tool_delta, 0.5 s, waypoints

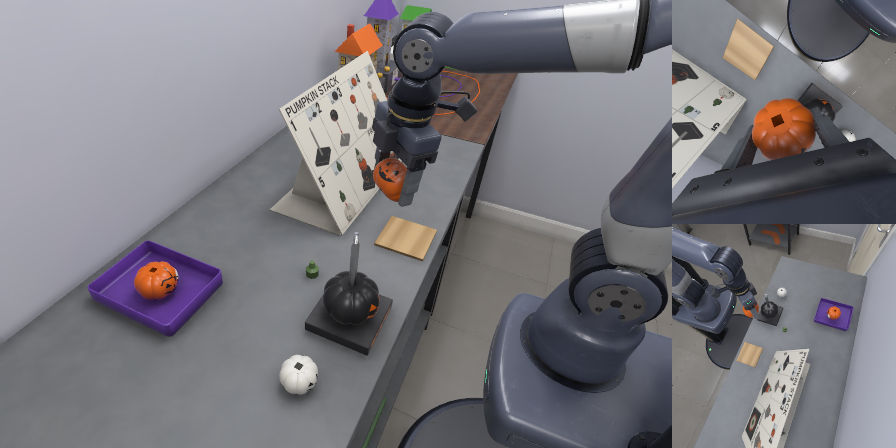R 106 394 600, -7 99 8, 43 10 -90, 72. Base. Camera 630, 2 63 78, 100 -3 0

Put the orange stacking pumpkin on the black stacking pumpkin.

R475513485526511435487 B500500500
